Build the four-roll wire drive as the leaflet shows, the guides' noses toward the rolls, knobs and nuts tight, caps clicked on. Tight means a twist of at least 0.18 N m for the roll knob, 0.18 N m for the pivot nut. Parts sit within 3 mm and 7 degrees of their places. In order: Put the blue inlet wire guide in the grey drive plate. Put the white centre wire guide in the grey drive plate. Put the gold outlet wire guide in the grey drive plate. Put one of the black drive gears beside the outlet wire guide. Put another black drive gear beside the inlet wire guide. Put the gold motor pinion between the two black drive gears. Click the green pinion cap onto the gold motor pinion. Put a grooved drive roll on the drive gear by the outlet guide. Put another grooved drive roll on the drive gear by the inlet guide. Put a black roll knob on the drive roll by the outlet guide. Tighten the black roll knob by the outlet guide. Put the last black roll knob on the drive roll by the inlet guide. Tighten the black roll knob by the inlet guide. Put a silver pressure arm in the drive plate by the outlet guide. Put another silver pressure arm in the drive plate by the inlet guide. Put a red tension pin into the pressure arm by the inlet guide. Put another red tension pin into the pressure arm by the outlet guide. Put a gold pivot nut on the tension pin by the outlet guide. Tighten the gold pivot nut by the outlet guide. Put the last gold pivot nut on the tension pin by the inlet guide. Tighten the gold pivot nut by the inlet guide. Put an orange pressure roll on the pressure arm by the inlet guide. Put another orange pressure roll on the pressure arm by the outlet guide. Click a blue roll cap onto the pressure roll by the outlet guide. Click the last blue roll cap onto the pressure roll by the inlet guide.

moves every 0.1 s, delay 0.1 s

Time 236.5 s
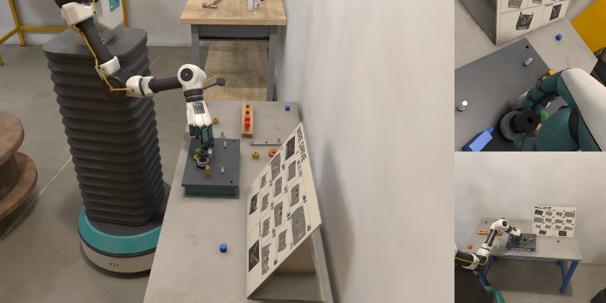C535 R479698553499600501541501409031t515524624i524570626m506570625r490541559l478540554e399669605

R500498501500438499500r500500504l500500503
R500498501500442499500i500499500r500500502l500500502
R500498501501443499500r500500502
R500498501501444500500r500500502
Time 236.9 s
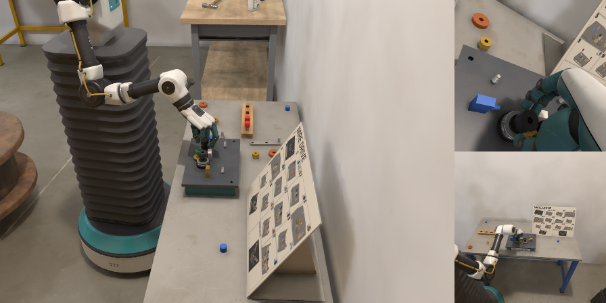C535 R479698553499600499592501461031t515524624i524570626m506570625r490541564l478540558e384669589

R500497501501444500500l501500501
R500497501501443500500r500499501
R500498501502444500500
R500498500502444500500l500499501
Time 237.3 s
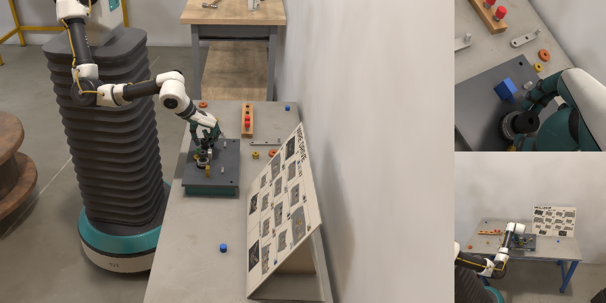C535 R479698553499600498589502546031t515524624i524569626m506570625r490540566l479540559e384661572

R500497500502444500500
R500497501501444500500
R500497502501445500500
R499497503501455501500
